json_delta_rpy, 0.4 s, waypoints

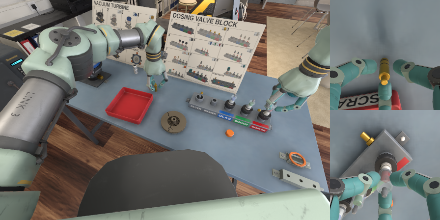R 367 -429 113, 1 3 -100, -96 28 0, 15, tips 0 -16 145, 13 8 144, -13 8 145. L 603 -15 37, 0 0 -100, -13 -99 0, 25, tips 0 20 146, 18 -10 146, -18 -10 147. Base. Head -6 52. Camera 100 -10 488, 61 -6 -79, -10 -99 0

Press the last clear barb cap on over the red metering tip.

{"right": {"position": {"x": -0.9, "y": -1.9, "z": 4.3}, "rotation": {"roll": 0.0, "pitch": 0.1, "yaw": 0.0}, "grip": 0.00, "thumb": {"thumb_x": 0.0, "thumb_y": 7.3, "thumb_z": -3.5}, "index": {"index_x": -9.6, "index_y": -5.8, "index_z": -4.8}, "middle": {"middle_x": 9.7, "middle_y": -5.9, "middle_z": -4.9}}, "left": {"position": {"x": 0.2, "y": -0.5, "z": -0.3}, "thumb": {"thumb_x": 0.0, "thumb_y": 0.2, "thumb_z": 0.1}, "index": {"index_x": -0.2, "index_y": -0.2, "index_z": 0.8}, "middle": {"middle_x": -0.2, "middle_y": -0.2, "middle_z": 0.1}}, "head": {"pan": 0.1, "tilt": 0.0}}
